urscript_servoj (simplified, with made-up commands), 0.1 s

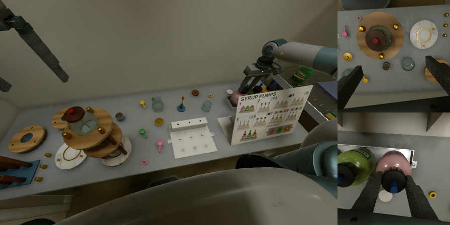R joints 92 77 -105 86 -89 76 -162, 533 -631 950, 0 0 -100, 16 99 0, 46. L joints 130 51 -99 118 -57 98 -113, 455 257 1281, 0 0 -100, 0 100 0, 128. Torso joints 776. Base. Head -15 55. Camera 125 -20 1490, 55 -15 -82, -26 -97 0
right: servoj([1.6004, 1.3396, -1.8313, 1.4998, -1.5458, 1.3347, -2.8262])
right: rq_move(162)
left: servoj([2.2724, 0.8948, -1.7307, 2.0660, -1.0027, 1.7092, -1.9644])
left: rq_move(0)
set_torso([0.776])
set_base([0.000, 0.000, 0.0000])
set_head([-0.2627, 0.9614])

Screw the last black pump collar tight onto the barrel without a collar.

right: servoj([1.5848, 1.3400, -1.8131, 1.5010, -1.5505, 1.3371, -2.2945])
right: rq_move(174)
set_base([0.000, 0.000, -0.0004])
set_head([-0.2639, 0.9611])
